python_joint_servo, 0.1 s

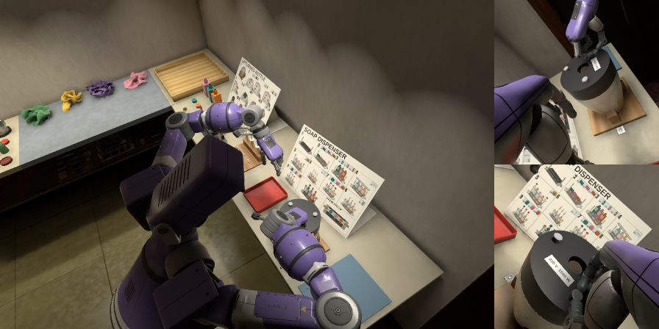R joints 124 45 -100 137 53 -74 80, 423 -56 199, 4 0 -100, 94 34 4, 4, tips 18 33 107, 18 59 107, 7 44 64, -11 43 56. L joints 119 60 -84 100 118 -71 -42, 483 184 261, 1 0 -100, -18 98 0, 45, tips 15 -6 124, 15 -88 125, 7 -44 74, -10 -40 66. Torso joints 436. Base. Camera 105 -502 1151, 26 63 -74, 87 -48 -11
right.servo_j([2.166, 0.786, -1.740, 2.395, 0.923, -1.285, 1.394])
right.gripper.move(0.004)
right.move_thumb(0.018, 0.033, 0.107)
right.move_index(0.018, 0.059, 0.107)
right.move_middle(0.007, 0.044, 0.064)
right.move_ring(-0.011, 0.043, 0.056)
left.servo_j([2.080, 1.053, -1.457, 1.743, 2.052, -1.234, -0.737])
left.gripper.move(0.045)
left.move_thumb(0.015, -0.006, 0.124)
left.move_index(0.015, -0.088, 0.125)
left.move_middle(0.007, -0.044, 0.074)
left.move_ring(-0.010, -0.040, 0.066)
torso.move(0.436)
base.move(0.000, 0.000, 0.000)

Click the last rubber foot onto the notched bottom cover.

right.servo_j([2.167, 0.785, -1.740, 2.395, 0.924, -1.285, 1.394])
right.gripper.move(0.007)
right.move_thumb(0.018, 0.031, 0.107)
right.move_index(0.018, 0.061, 0.107)
right.move_middle(0.007, 0.044, 0.063)
left.move_thumb(0.015, -0.005, 0.125)
left.move_middle(0.007, -0.043, 0.074)
left.move_ring(-0.010, -0.040, 0.065)
